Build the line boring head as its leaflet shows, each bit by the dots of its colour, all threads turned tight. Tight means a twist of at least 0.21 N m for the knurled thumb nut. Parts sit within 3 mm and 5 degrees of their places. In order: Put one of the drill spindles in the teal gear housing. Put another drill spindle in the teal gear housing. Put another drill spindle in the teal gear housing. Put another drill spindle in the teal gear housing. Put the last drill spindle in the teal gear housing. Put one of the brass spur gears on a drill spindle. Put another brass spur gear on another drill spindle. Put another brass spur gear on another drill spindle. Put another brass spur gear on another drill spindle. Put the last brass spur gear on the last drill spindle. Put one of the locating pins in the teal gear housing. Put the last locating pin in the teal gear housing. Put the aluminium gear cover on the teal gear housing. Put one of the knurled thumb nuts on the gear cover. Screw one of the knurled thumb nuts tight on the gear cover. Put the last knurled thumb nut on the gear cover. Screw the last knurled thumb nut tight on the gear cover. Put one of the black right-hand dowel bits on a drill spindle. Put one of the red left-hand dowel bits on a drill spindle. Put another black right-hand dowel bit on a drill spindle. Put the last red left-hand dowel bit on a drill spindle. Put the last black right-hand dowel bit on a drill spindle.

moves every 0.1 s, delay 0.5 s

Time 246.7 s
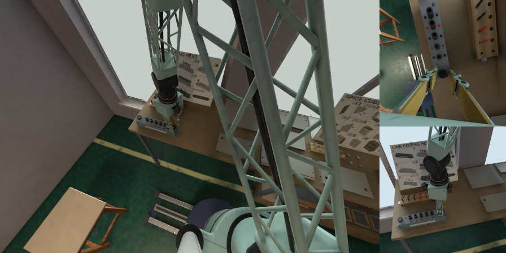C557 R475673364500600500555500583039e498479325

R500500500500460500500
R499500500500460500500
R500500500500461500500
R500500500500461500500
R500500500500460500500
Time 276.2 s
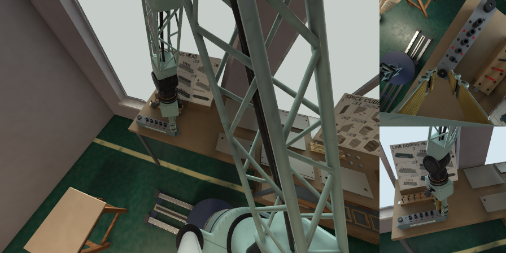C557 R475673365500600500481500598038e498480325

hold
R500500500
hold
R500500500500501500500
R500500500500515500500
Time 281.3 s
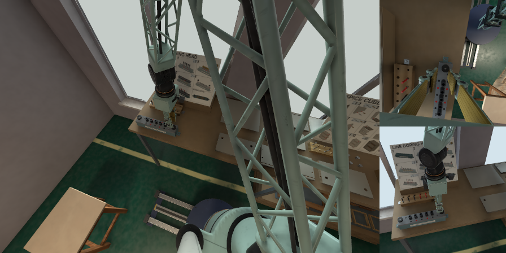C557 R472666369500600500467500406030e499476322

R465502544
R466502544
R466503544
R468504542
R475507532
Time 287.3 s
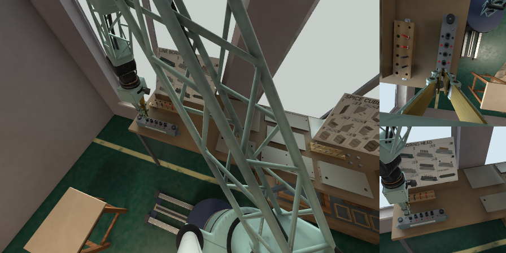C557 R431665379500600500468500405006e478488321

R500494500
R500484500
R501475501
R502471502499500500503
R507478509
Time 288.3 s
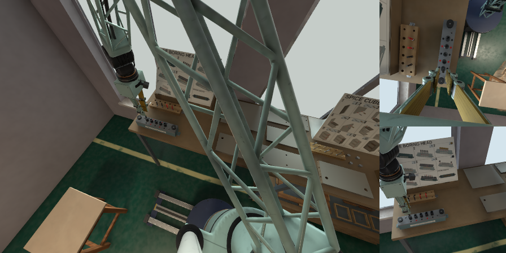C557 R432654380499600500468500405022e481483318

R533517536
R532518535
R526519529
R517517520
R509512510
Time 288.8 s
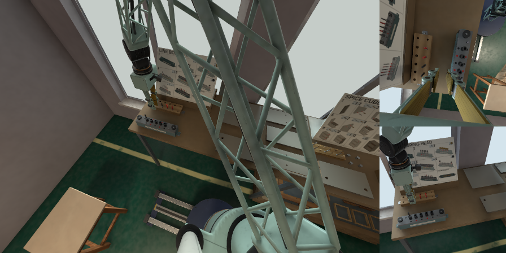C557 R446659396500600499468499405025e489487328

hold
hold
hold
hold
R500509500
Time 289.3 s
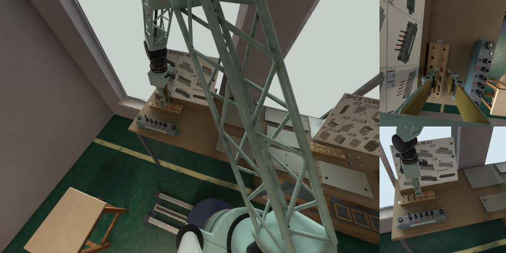C557 R460668411499600498468498405025e496496341

R500516500
R499519500
R500515499
R500509500
hold
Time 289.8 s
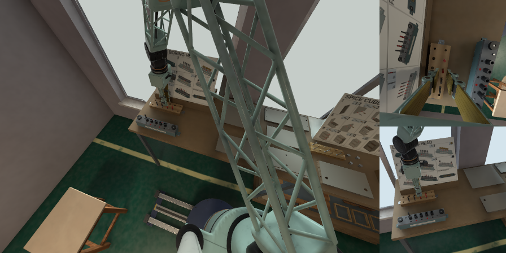C557 R460669412500600500468500405025e496497341

hold
R500500500501500500475
hold
R500500499
hold
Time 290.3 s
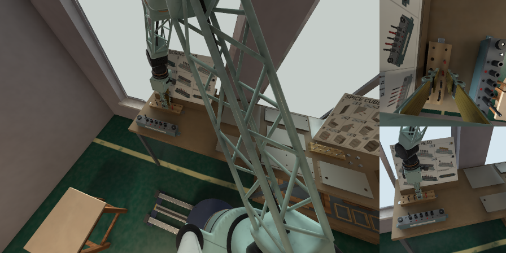C557 R460677411500600499468499405025e494501344

hold
hold
R500498500
R500489500
R499478499
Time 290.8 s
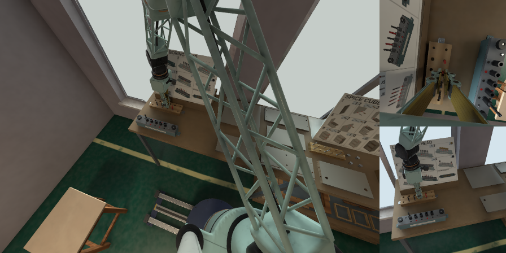C557 R460677411500600500468500405007e494501344

R496468494
R492465487
R484471474
R477481463
R473489457
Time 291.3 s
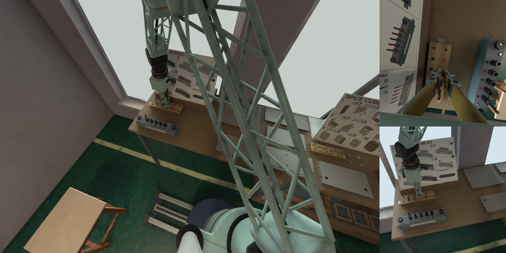C557 R460673411500600501468501405006e495500343

R473491455
R473493456498500500500
R475495459
R481500469
R488505481
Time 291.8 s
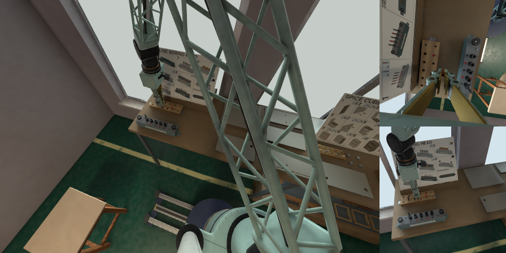C557 R452659398500600502468502405006e494487331

R494506492
hold
hold
hold
R500501501
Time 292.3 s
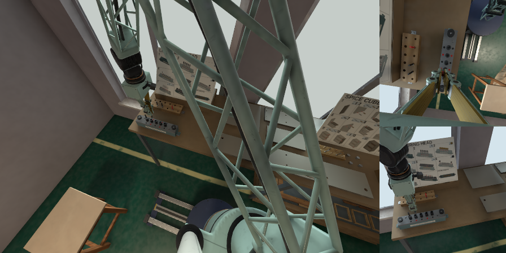C557 R440657378501600502468502405006e485481318

R499503501
R499509501
R500513500
R500514500
R500513499
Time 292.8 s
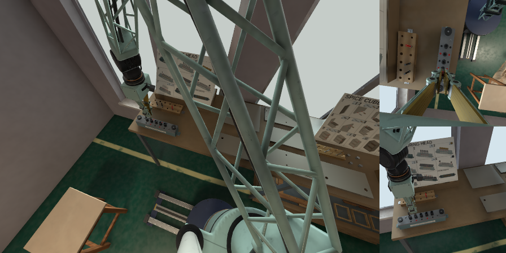C557 R439658377500600500468500405006e484481318

R500508500
hold
hold
R500501500500500500515
hold
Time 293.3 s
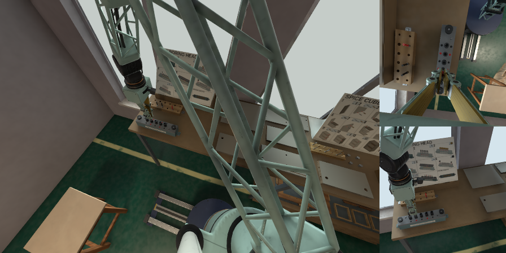C557 R439664377500600500468500405006e482484320

hold
hold
R500497500
R500488500
R500478500
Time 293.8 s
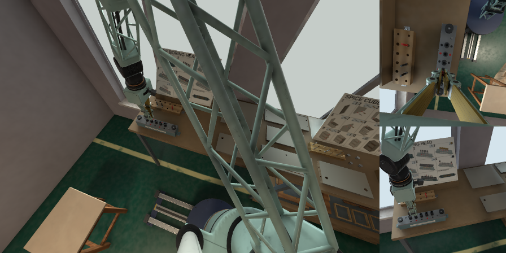C557 R439665377500600500468500405008e481486321

R500471500
R500472502500500500503
R501484511
R502500522
R502513536
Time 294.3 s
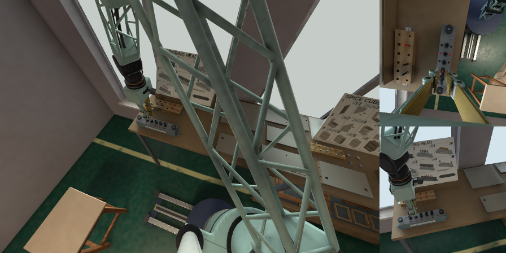C557 R439662377500600500468500405022e482484320

R503517545
R503518550
R503519551
R503520549
R503521546
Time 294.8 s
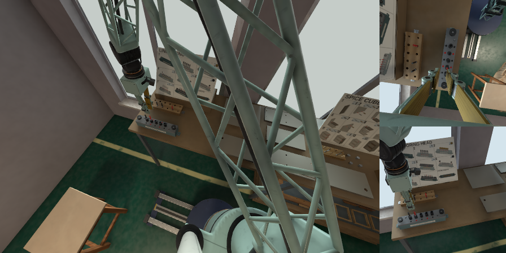C557 R439654384500600500468500405025e486480318

R503520535
R502517521
R500509509
hold
hold
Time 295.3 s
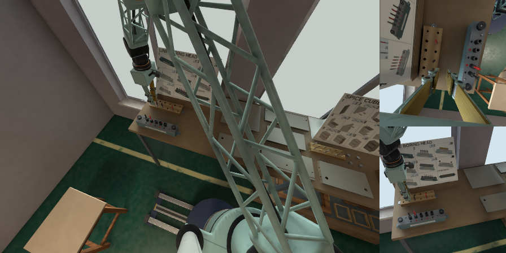C557 R441663410500600498468498405025e486497336

hold
R500509500
R500516500
R500519500
R500515499
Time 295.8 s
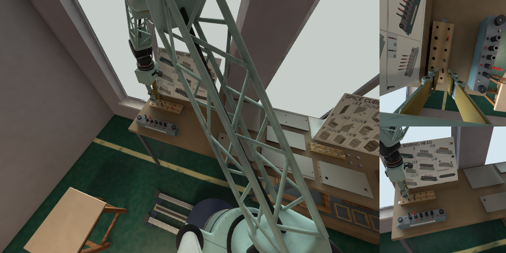C557 R441669418500600499468499405025e486506343

R500509499
hold
hold
R500500500500500500475
hold
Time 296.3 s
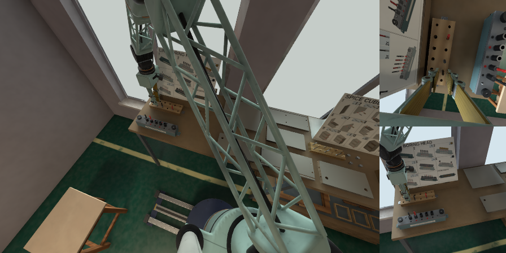C557 R441675418500600500468500405025e485508345

hold
hold
hold
hold
R500498500
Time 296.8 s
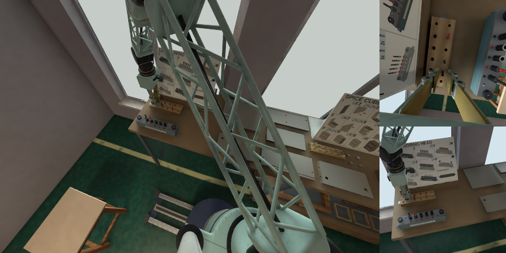C557 R441677418500600500468500405023e484509345

R500488500
R500476499
R501466492
R502464482
R504472466
R506483452
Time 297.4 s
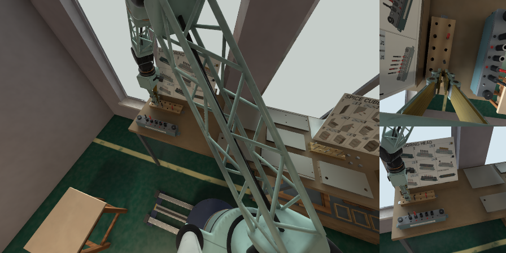C557 R441677418500600500468500405006e484509345

R506490446
R507490446
R507492446
R506495449
R504501462
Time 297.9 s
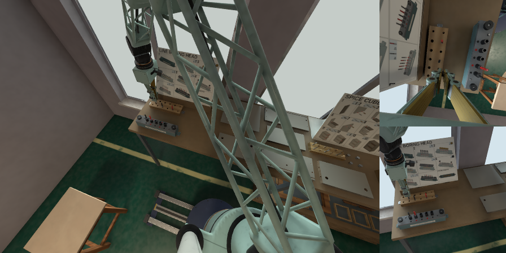C557 R442661410499600501468501405006e487495336

R503506476
R502506489
hold
hold
hold
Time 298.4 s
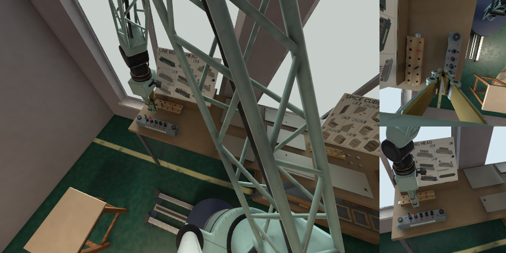C557 R446656381499600503468502405006e489479319

hold
hold
R500501500
R500504500
R499509500
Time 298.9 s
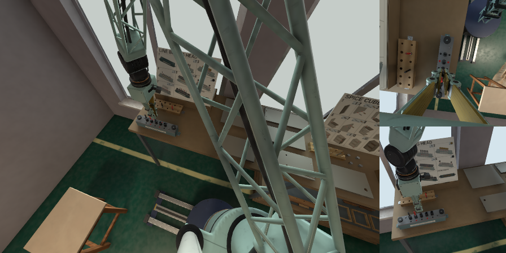C557 R447658374500600500468500405006e488479317

R499513500
R500514500
R501513500
R500508500
hold
hold
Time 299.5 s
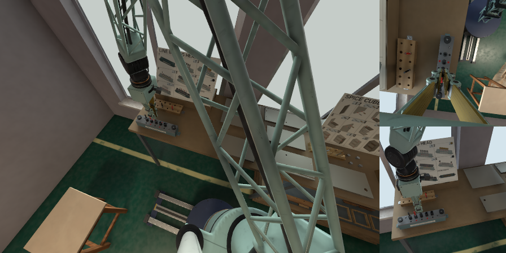C557 R446660374500600500468500405006e487480318

R500500500500500500515
hold
hold
hold
R500498500
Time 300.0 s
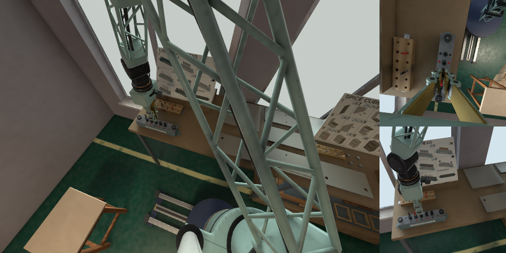C557 R446665375500600500468500405006e485483321

R500489500
R500479500
R501471500
R502472502500500500503
R506484509
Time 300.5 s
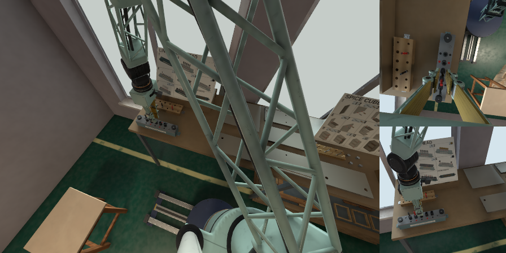C557 R446665374500600500468500405022e485483321

R512499518
R519512530
R526517537
R529519542
R529519542
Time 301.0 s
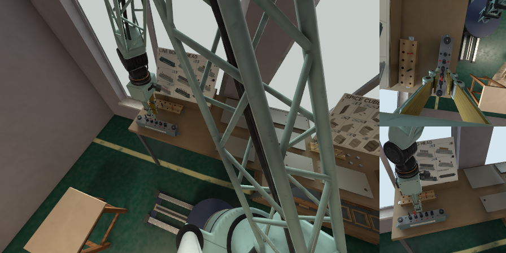C557 R447654375499600501468501405022e490476315

R528519541
R526520538
R519518528
R512515517
R505509507
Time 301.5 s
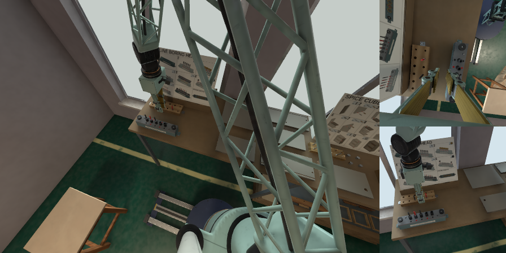C557 R458659391500600499468499405025e496482327

hold
hold
hold
R500508500
R500515500
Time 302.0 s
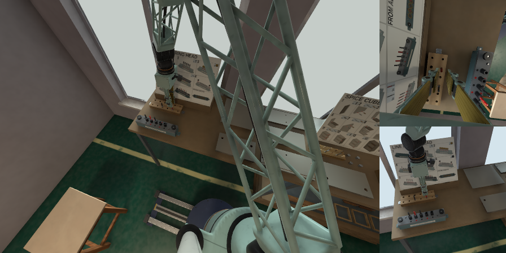C557 R469668408499600498468498405025e501493341

R499519501
R500516500
R500509499500500500500
R500503500
hold
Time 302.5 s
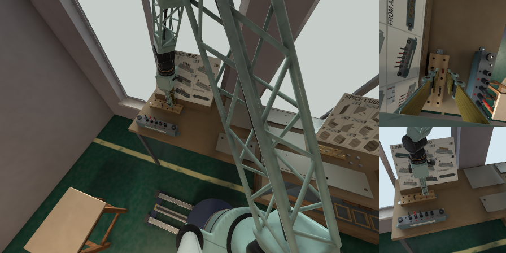C557 R470670408500600500468500405025e501494341

R500500500500500500475
hold
hold
hold
hold
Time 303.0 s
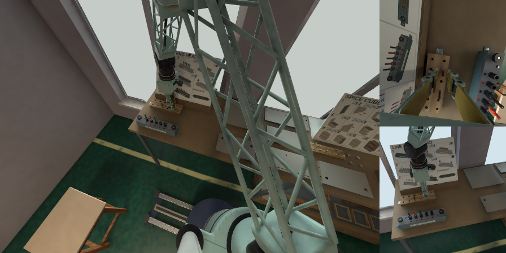C557 R470677408500600500468500405025e499498344

hold
R500494500
R500484500
R499473497
R496465491
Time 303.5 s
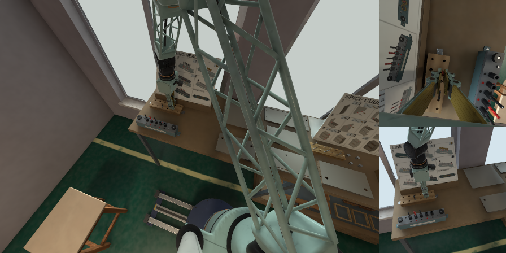C557 R470677408500600500468500405007e500498344

R491467480
R485476466
R481486456
R480490453
R481492453
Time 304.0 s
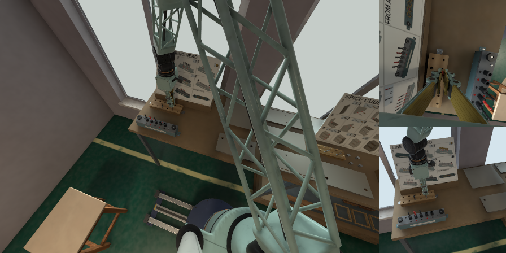C557 R469668407499600500468500405006e501493341

R481494455
R484497462
R489503474
R494506486
R497504495
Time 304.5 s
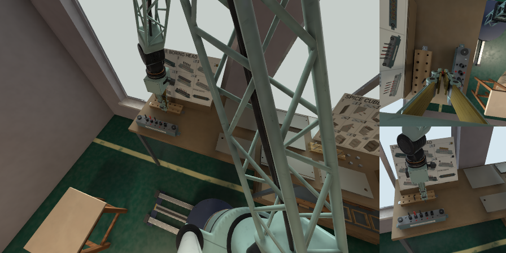C557 R460658387500600502468502405006e497480326

hold
hold
R500501500
R500503500
R500509500
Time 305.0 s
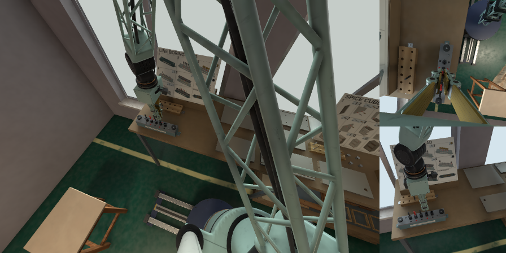C557 R454658372500600501468501405006e492476316

R500513500
R500515500
R500512500
R500507500
hold
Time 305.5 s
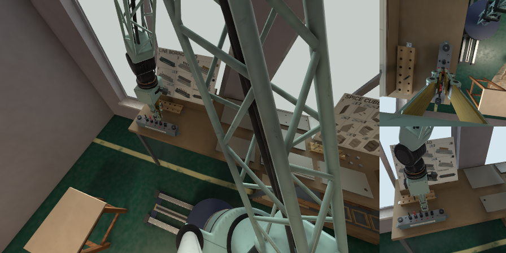C557 R454659372500600500468500405006e492476317

R500501500
hold
R500501500500500500515
hold
hold
